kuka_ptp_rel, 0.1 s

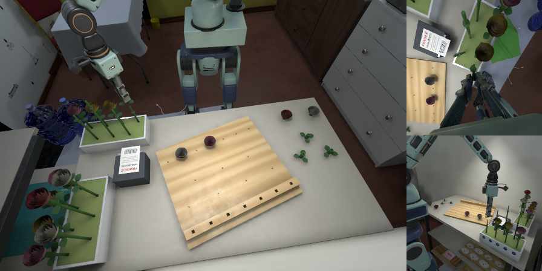R joints 28 33 -20 104 15 46 -11, 386 -333 1009, 0 0 -100, -70 -71 0, 12. Torso joints 450. Base. Camera 904 -18 1524, -53 -3 -85, 2 100 -5

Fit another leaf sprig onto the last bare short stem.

PTP_REL {A1 0.21, A2 0.78, A3 0.26, A4 -0.11, A5 0.30, A6 -0.63, A7 -0.17}
GRIP(11.5)
